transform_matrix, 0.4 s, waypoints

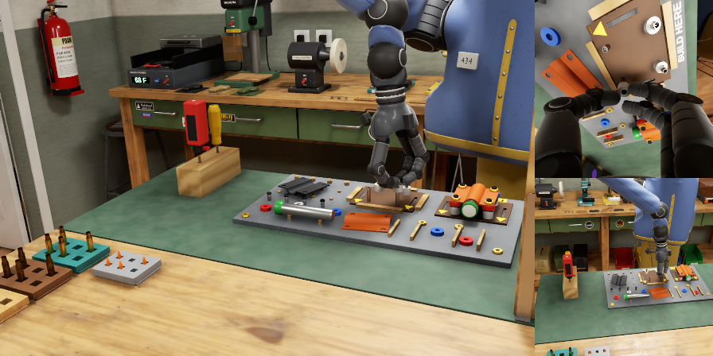R 575 67 66, -1 15 -99, -100 6 2, 6, tips 0 -17 159, 15 15 161, -15 8 158. Camera 1515 794 515, -59 -74 -34, -77 64 -6
matrix: -0.066 -0.998 -0.009 0.575 -0.987 0.064 0.149 0.067 -0.148 0.019 -0.989 0.066; gripper: 0.006; thumb: 0.000 -0.017 0.159; index: 0.015 0.015 0.161; middle: -0.015 0.008 0.158

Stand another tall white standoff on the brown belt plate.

matrix: -0.065 -0.998 -0.012 0.576 -0.987 0.063 0.150 0.067 -0.149 0.022 -0.989 0.060; gripper: 0.000; thumb: 0.000 -0.012 0.156; index: 0.015 0.009 0.158; middle: -0.015 0.008 0.159
